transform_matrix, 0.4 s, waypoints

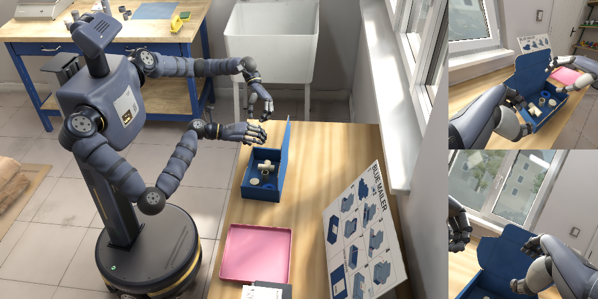R 592 70 979, 61 31 -73, 77 -1 63, 60, tips 15 9 125, 21 83 125, 4 84 125, -12 83 121, -27 85 109. L 553 218 964, -14 -59 -80, -96 27 -3, 32, tips 15 -23 124, 21 -70 125, 4 -71 126, -12 -71 122, -27 -73 109. Base. Camera 926 -1061 1961, -29 70 -65, 95 31 -9
right matrix: -0.191 0.773 0.605 0.592 0.952 -0.005 0.307 0.070 0.240 0.635 -0.735 0.979; gripper: 0.060; thumb: 0.015 0.009 0.125; index: 0.021 0.083 0.125; middle: 0.004 0.084 0.125; ring: -0.012 0.083 0.121; little: -0.027 0.085 0.109
left matrix: -0.235 -0.962 -0.137 0.553 -0.765 0.270 -0.585 0.218 0.600 -0.033 -0.799 0.964; gripper: 0.032; thumb: 0.015 -0.023 0.124; index: 0.021 -0.070 0.125; middle: 0.004 -0.071 0.126; ring: -0.012 -0.071 0.122; little: -0.027 -0.073 0.109
base: 0.000 0.000 0.000

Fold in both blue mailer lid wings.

right matrix: -0.039 0.786 0.616 0.605 0.976 -0.103 0.193 0.088 0.215 0.609 -0.764 1.021; gripper: 0.047; thumb: 0.015 0.015 0.125; index: 0.021 0.076 0.125; middle: 0.004 0.077 0.125; ring: -0.012 0.077 0.121; little: -0.027 0.078 0.109
left matrix: -0.140 -0.990 0.019 0.604 -0.763 0.096 -0.639 0.228 0.631 -0.104 -0.769 0.975; thumb: 0.015 -0.024 0.124; little: -0.027 -0.072 0.109
